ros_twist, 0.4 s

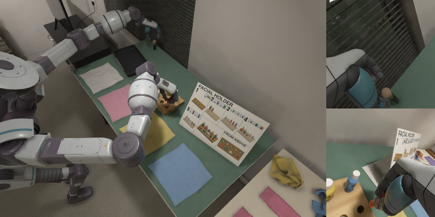R 852 -119 137, 3 -1 -100, 77 -64 3, 8, tips 21 41 153, 30 66 154, 6 73 154. L 1032 546 126, 9 -1 -100, -98 17 -9, 56, tips 21 -20 153, 30 -97 155, 6 -97 155. Base. Camera 506 -806 1054, 25 55 -80, 91 -42 -1

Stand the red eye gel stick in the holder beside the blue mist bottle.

right_twist: {linear: {x: 0.014, y: 0.050, z: -0.031}, angular: {x: 0.00, y: -0.01, z: -0.39}}
right_gripper: {position: 0.000}
right_thumb: {thumb_x: 0.000, thumb_y: 0.000, thumb_z: 0.000}
right_index: {index_x: 0.000, index_y: 0.000, index_z: 0.000}
right_middle: {middle_x: 0.000, middle_y: 0.000, middle_z: 0.000}
left_twist: {linear: {x: 0.000, y: 0.000, z: 0.000}, angular: {x: 0.00, y: 0.00, z: 0.00}}
left_gripper: {position: 0.056}
left_thumb: {thumb_x: 0.000, thumb_y: 0.000, thumb_z: 0.000}
left_index: {index_x: 0.000, index_y: 0.000, index_z: 0.000}
left_middle: {middle_x: 0.000, middle_y: 0.000, middle_z: 0.000}
cmd_vel: {linear: {x: 0.000, y: 0.000}, angular: {z: 0.000}}
